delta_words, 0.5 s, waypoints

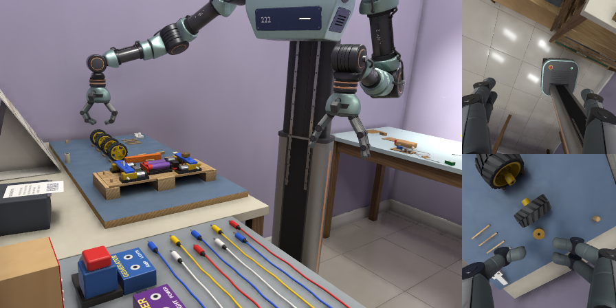R -508 287 1405, 0 100 0, -100 0 -4, 35, tips 0 -26 130, 12 26 131, -12 25 130. L 300 232 944, 0 100 0, -81 0 59, 126, tips 0 75 145, 12 -74 147, -12 -74 147. Base. Camera 379, 1 27 96, 100 -4 0

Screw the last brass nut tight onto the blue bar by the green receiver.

R right 1 down 71 away 1 tipaway 0 open 1t500500500i500500500m500500500 L right 0 B500500500
